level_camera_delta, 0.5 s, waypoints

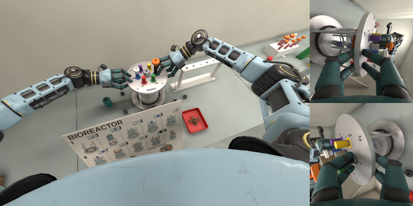R 31 434 416, -74 64 -21, 61 77 17, 34, tips 19 -25 131, 19 25 131, -19 25 131, -19 -25 131. L -128 433 370, 91 34 25, 33 -94 9, 6, tips 19 7 130, 19 -15 130, -19 -15 131, -19 7 130. Base. Camera 629, 0 88 48, 100 0 0

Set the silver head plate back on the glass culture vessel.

R500514500500500499485i500494499m500493499r500500500 L500513499500500501494t500479488i500540469m500542465r500468479 B500500500
